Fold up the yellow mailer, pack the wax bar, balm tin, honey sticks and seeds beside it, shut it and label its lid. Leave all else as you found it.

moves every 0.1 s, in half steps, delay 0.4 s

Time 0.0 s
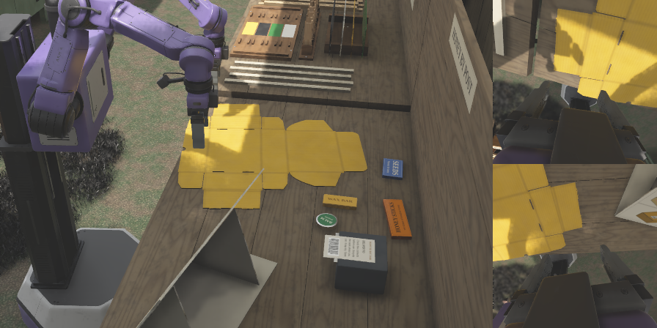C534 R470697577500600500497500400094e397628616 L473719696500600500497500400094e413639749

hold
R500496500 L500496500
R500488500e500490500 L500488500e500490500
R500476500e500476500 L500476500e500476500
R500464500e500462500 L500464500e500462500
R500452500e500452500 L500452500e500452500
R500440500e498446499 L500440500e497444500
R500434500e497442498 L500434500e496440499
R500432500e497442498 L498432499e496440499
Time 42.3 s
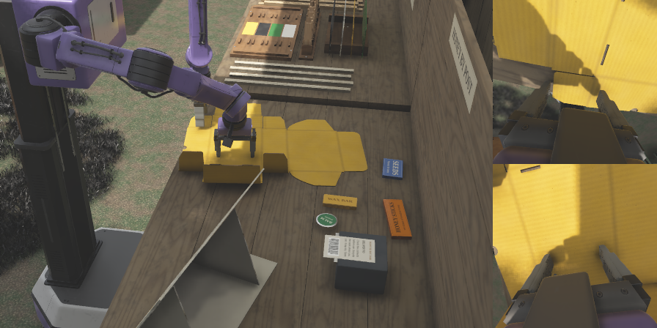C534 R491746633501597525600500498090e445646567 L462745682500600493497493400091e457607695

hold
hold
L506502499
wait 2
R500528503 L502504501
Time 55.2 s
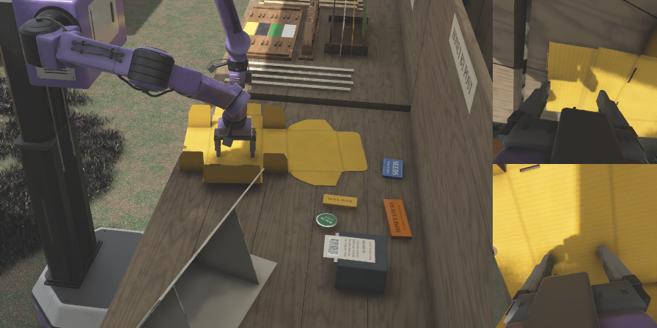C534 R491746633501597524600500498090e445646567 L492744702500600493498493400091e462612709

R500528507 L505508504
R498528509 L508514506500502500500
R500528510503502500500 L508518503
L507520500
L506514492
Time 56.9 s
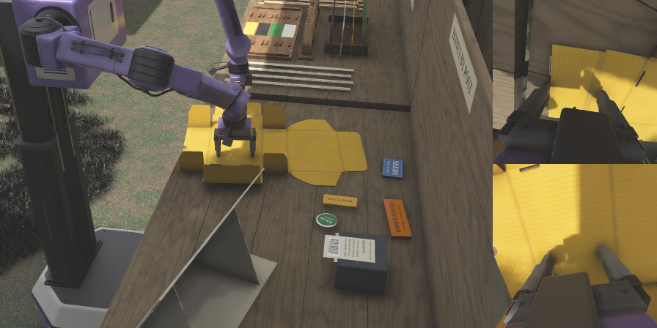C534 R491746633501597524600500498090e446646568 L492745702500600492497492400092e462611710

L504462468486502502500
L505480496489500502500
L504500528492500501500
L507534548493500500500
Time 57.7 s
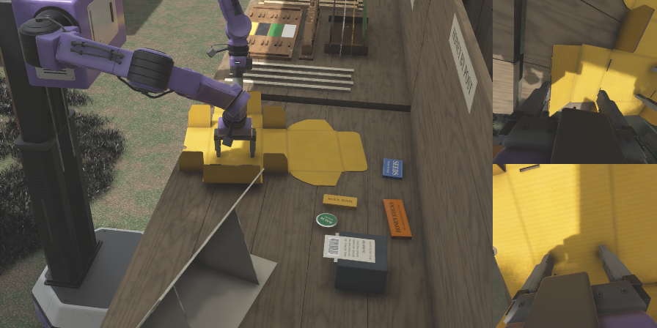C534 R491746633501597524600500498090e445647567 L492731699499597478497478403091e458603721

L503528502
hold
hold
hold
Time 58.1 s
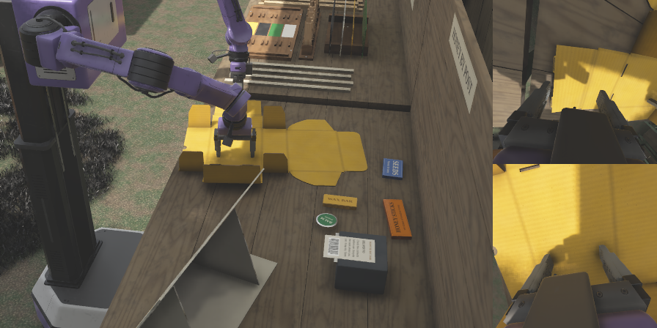C534 R491746633501597524600500498090e445646567 L492741704499597476497476403091e462612726

L504508498499500502500
L504510495496500502500
L504508488493500502500
L503502482492500501500
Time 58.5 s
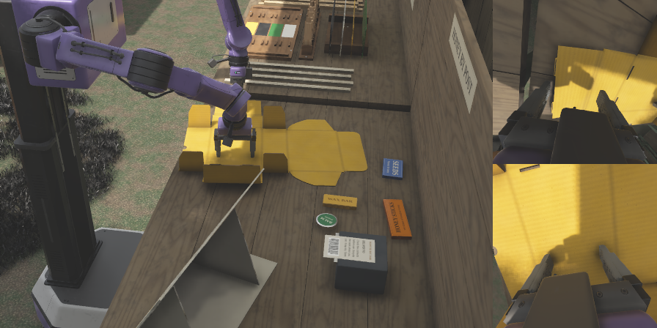C534 R491746633501597524600500498090e445647567 L492743704500597476497476403091e462613726

L504488481492500501500
L504472481490498500500
L503460472
L504454461492500501500
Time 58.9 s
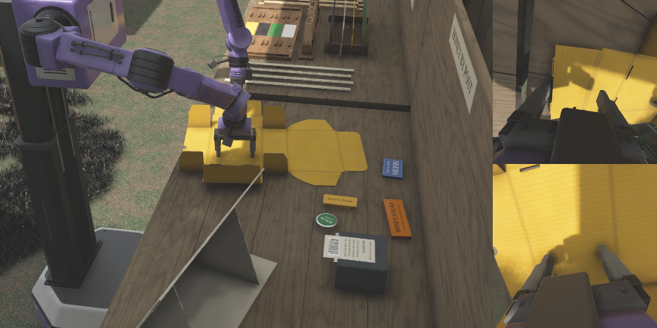C534 R491746633501597524600500498090e445647567 L492744702499596474497474404091e463614727

L503454445489502502500
L503460435483502503500
R498528509 L503478435482500501500
L504500444
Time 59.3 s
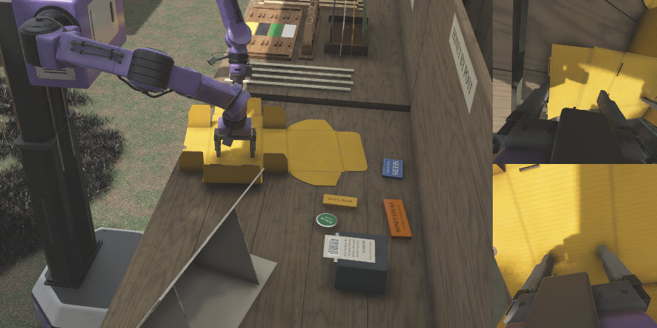C534 R491746633501597524600500498090e445646567 L492738700500596471498471404092e461609728

L505520454494500501500
R500528510 L503532455502502501500
R498528509 L503522452506502502500
L502504447506502502500
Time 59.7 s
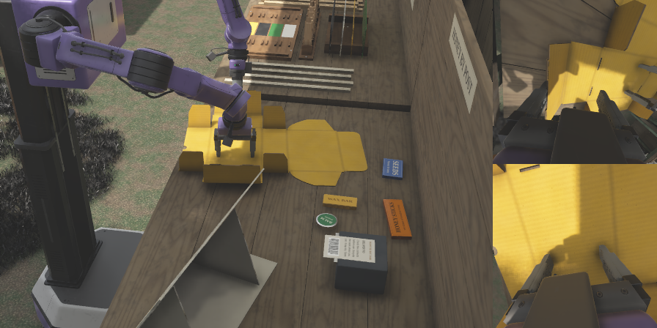C534 R491746633501597524600500498090e445647567 L492732691499593464498464407092e459607728

L502486437503502502500
L502466430502502501500
R498528509 L503448425
L501452414503500500489
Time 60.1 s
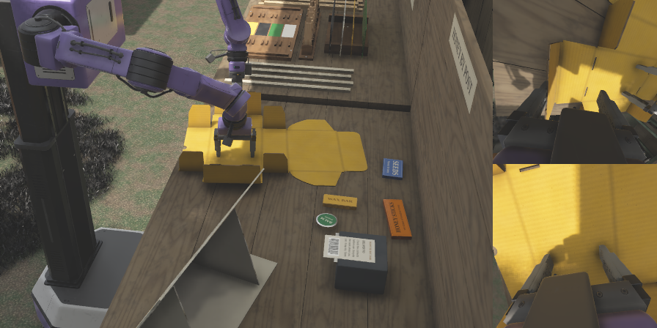C534 R491746633501597524600500498090e446647568 L491732686500596471498471404091e459605718

L502472407504500501500
L503492408504500501474
L502516420
L504532438500500500494
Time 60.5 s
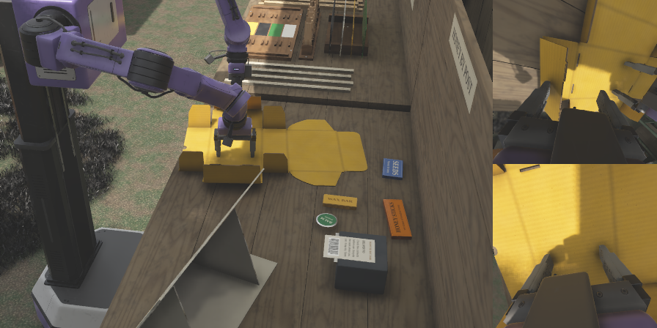C534 R491746633501597524600500498090e445647567 L491726674499596472497472404091e456600708

L503536462
L503530482
hold
L504508501
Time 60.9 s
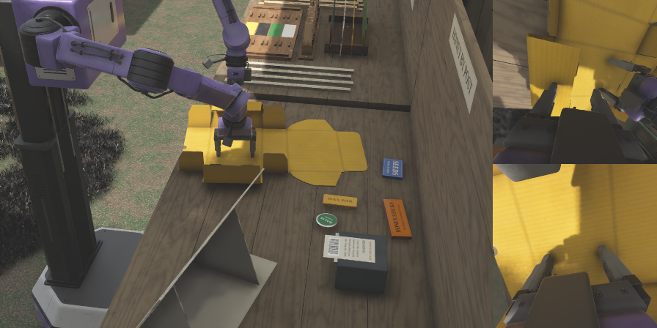C534 R491746633501597524600500498090e445647567 L491727660499597475497475403060e454601696

L505482504
L506454505
L506430505e462448501
L506416505e454440501
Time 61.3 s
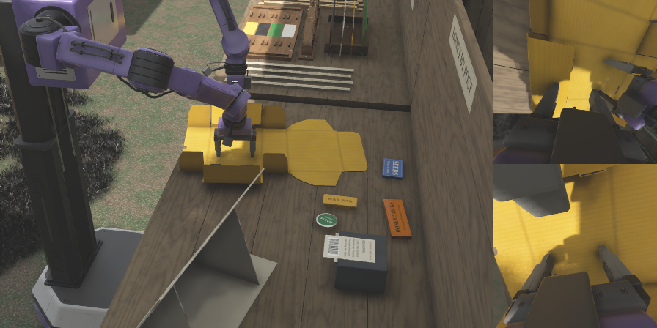C534 R491746633501597524600500498090e445646567 L491729658500597475497475403060e455604695

L505420506
L500430507502500501477
L467456521512500507500
R499524512 L429480535526502512472e440462463
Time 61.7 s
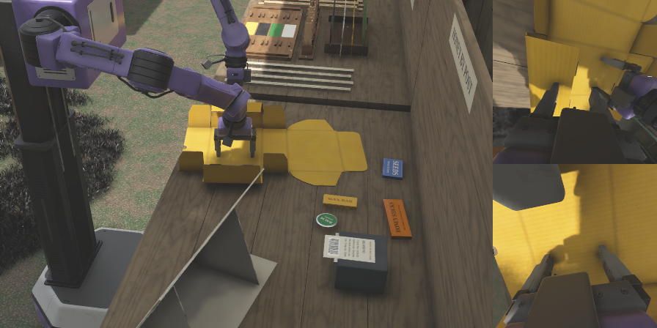C534 R491746633501597524600500498090e445647567 L491720659499597474497474403060e451597695

R499502524506502499500 L398500547535502516500e441468462
R499482544507500500500 L384512549538502516491e451474472
R501476573511500498500 L380524551531502515500e472480491
R504476592513500500500 L379534550524502515500e491488506
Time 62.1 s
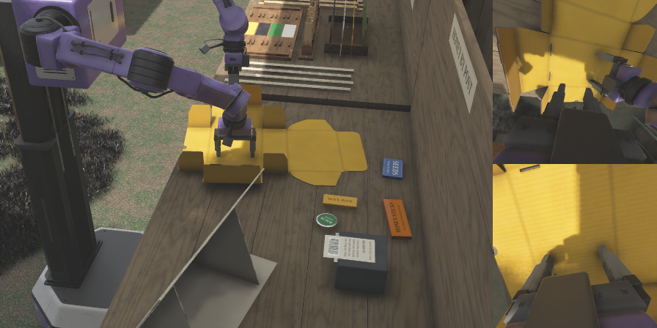C534 R491746633501597524600500498090e445646567 L486710661497598479497479402017e443590693

R502484591513500500500 L377546546515502514500e507500508
R501494580511502498500 L384552539509502512500e517510507
R501500553 L417542525e526512519
L455526514501500506503e533512537
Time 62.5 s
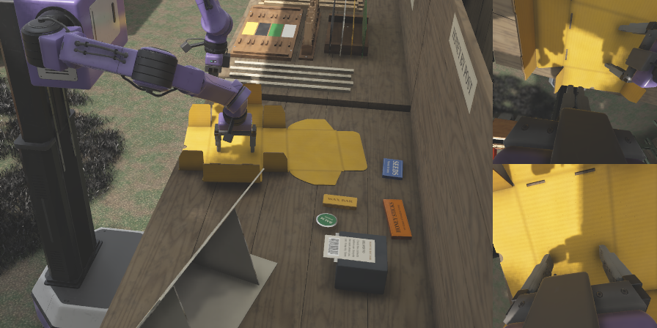C534 R491744642501596529600500498090e447646571 L468713669489599497498497400007e437586690

R502500511503500500500 L482510504499500504503e538510553
L494504501500500503496e540512560
Le541514565
L499500502e540518570
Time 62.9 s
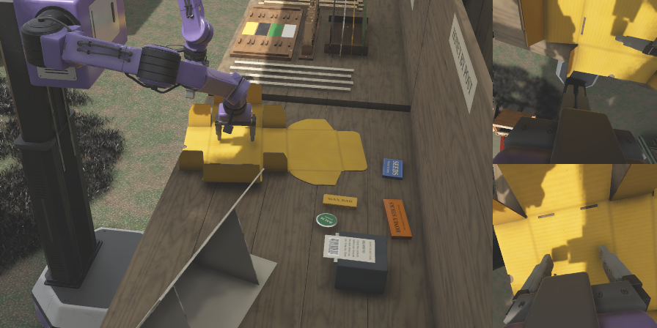C534 R491743652501594533600500497090e448648576 L453720673484599501497500400010e440587693

Le540522574
R500502500 Le541530580
Le540538584
Le541548590
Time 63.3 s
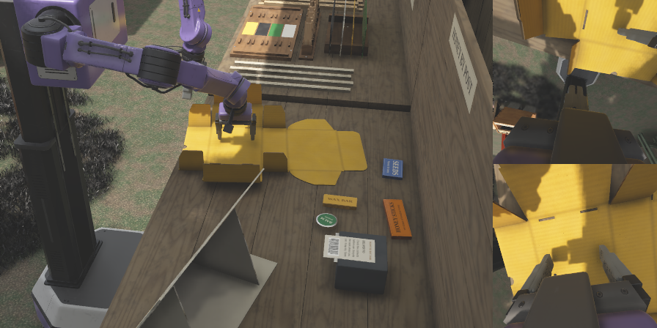C534 R491743652501594534600500497090e448648576 L452720674483599501497500400002e446589703

Le541558595
R499502502 L496508502500498497495e537564587
R501510506 L476534509499498494500e532552541
R500518510 L455564517500498490500e524532478
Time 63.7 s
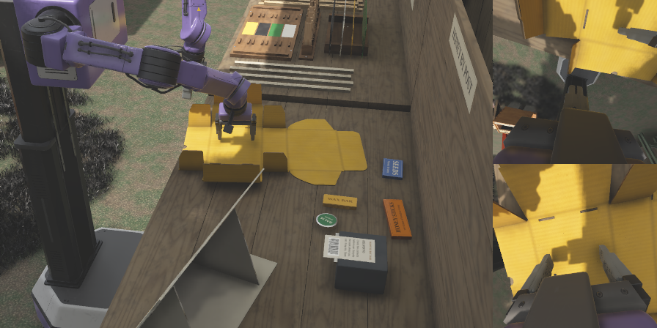C534 R491743652501594534600500497090e448648576 L452720674483598501497500400002e452595716

R500522507 L456582515500500483500e514512414
R499524504 L470584510499500477500e506506378
R500522500 L488570503499502477500e504514394
R500522500 L494554501499502482500
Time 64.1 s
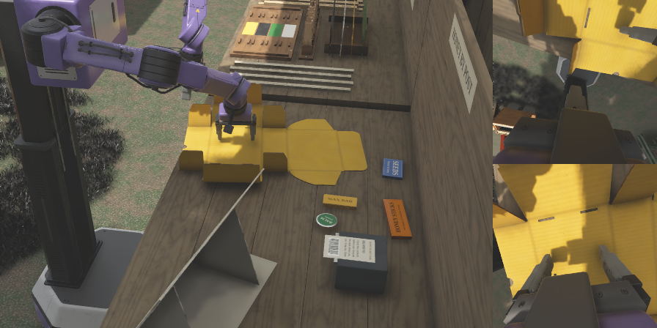C534 R491744653501594534600500497090e448649577 L450724675485599501498500400000e458603725

R500526500 L500534500
R500528500 L502518501498500493500
L504508501
hold
